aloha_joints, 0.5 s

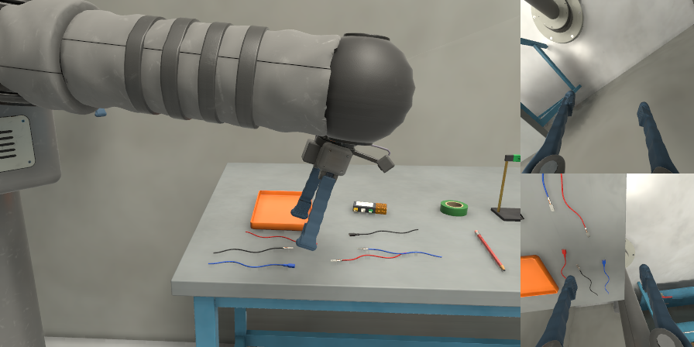R joints 81 58 -89 101 -111 105 50, 459 -289 86, -25 19 -95, -67 -75 2, 124. L joints 79 84 -70 87 -134 122 141, 441 615 191, 0 0 -100, 0 100 0, 124. Camera -83 -785 406, 63 72 -29, 75 -66 0
[1.374, 1.460, -1.228, 1.522, -2.333, 2.126, 2.465, 1.00, 1.411, 1.020, -1.561, 1.755, -1.941, 1.840, 0.865, 1.00]

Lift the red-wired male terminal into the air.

[1.374, 1.460, -1.228, 1.521, -2.332, 2.126, 2.465, 1.00, 1.492, 0.993, -1.592, 1.800, -2.150, 1.816, 0.854, 1.00]
